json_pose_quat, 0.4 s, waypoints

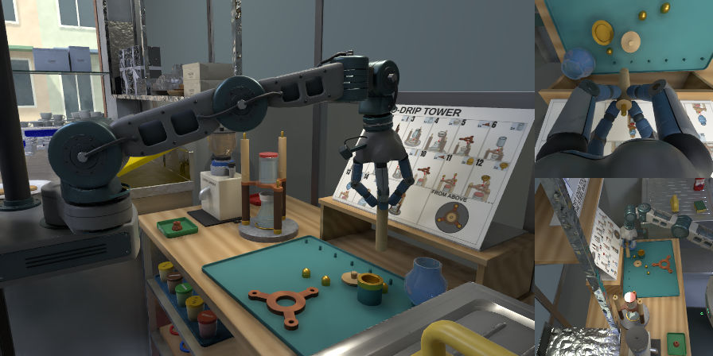R 640 -311 958, 17 0 -98, 67 73 12, 21, tips 0 -19 157, 20 0 157, 0 20 157, -20 0 157. Base. Camera 19 -871 1192, 49 84 -23, 86 -50 0
{"arm": {"position": [0.640, -0.311, 0.958], "rotation": [0.081, 0.366, 0.927, 0.033], "gripper": 0.021, "thumb": [0.000, -0.019, 0.157], "index": [0.020, 0.000, 0.157], "middle": [0.000, 0.020, 0.157], "ring": [-0.020, 0.000, 0.157]}, "base": [0.000, 0.000, 0.000]}

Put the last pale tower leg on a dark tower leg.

{"arm": {"position": [0.611, -0.171, 1.039], "rotation": [0.079, 0.365, 0.927, 0.033], "gripper": 0.006, "thumb": [0.000, -0.015, 0.155], "index": [0.013, 0.000, 0.153], "middle": [0.000, 0.012, 0.153], "ring": [-0.013, 0.000, 0.154]}}
